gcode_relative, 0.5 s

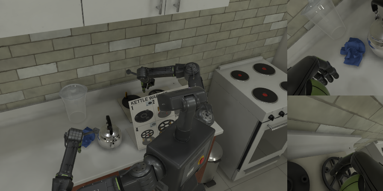R 556 -404 140, 0 -2 -100, 31 -95 2, 30, tips 15 24 124, 24 69 125, 6 69 125, -10 40 66, -21 39 59. L 491 211 130, -1 0 -100, -92 40 1, 42, tips 15 -18 124, 21 -75 126, 4 -76 125, -13 -76 122, -28 -78 109. Base. Camera -308 676 1206, 49 -60 -63, -75 -66 5

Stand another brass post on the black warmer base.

T1 G91 G1 X-96.8 Y-40.7 Z21.7 A0.7 B-0.2 C-15.1 S29.7
T2 G91 G1 X0.0 Y0.0 Z0.0 A0.0 B0.0 C0.0 S42.6
